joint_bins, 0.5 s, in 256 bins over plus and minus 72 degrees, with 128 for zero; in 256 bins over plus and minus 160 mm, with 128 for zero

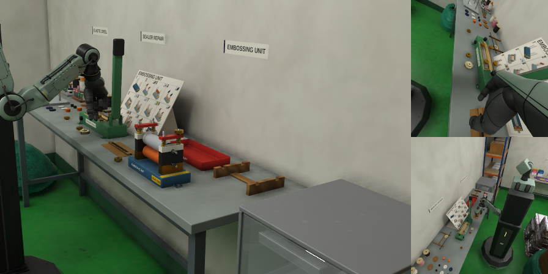R joints -91 7 119 16 -110 -45, 24 417 122, 25 -11 -96, -76 59 -26, 26, tips 19 25 149, 20 88 150, 8 53 90, -13 49 80. Torso joints 688. Base. Camera 1737 -220 534, -79 55 -26, 57 82 3

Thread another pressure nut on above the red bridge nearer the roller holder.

115 131 121 138 131 109 58 128 128 128 128 128 128 128 128 128 128 128 128 128 128 128 128
